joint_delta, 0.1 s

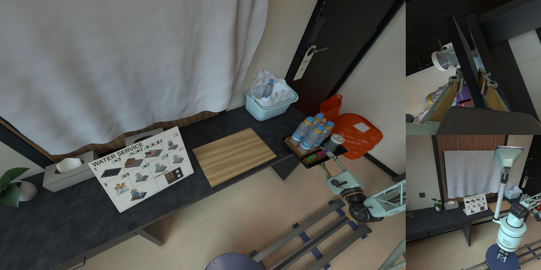R joints 31 77 111 115 92 -68, 845 -127 41, 83 56 -2, -29 39 -87, 34. Torso joints 124. Base. Camera 50 245 820, 58 30 -76, 46 -89 0

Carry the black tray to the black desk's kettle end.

R525506502476522508497 B500500500
